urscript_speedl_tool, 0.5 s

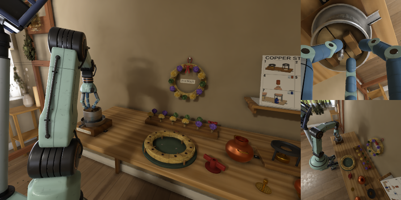R -374 292 807, 0 100 -8, -99 -1 -11, 31, tips 0 -23 147, 20 11 147, -20 12 147. Base. Camera 456, 1 28 96, 100 -3 0

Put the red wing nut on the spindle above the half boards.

speedl(in_tool([0.030, -0.026, -0.154, 0.02, -0.01, 0.04]), a=5)
rq_move(155)
set_thumb([0.000, -0.024, 0.000])
set_index([0.022, 0.013, 0.001])
set_middle([-0.021, 0.013, 0.000])
set_base([0.000, 0.000, 0.000])
